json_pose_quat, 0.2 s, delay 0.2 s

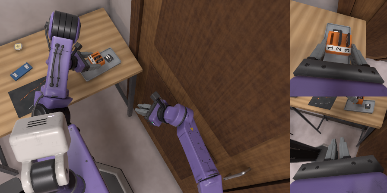R 380 179 1003, -38 64 -67, 87 50 -1, 12. L 336 549 867, 79 6 -61, 7 -100 -1, 68. Camera 139 -111 2002, 26 30 -92, 86 -50 8
{"right": {"position": [0.380, 0.179, 1.003], "rotation": [0.353, -0.458, -0.791, -0.200], "gripper": 0.012}, "left": {"position": [0.336, 0.549, 0.867], "rotation": [0.019, -0.897, -0.032, -0.440], "gripper": 0.068}}

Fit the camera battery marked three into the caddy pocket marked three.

{"left": {"position": [0.336, 0.551, 0.867], "rotation": [0.020, -0.896, -0.039, -0.442], "gripper": 0.058}}
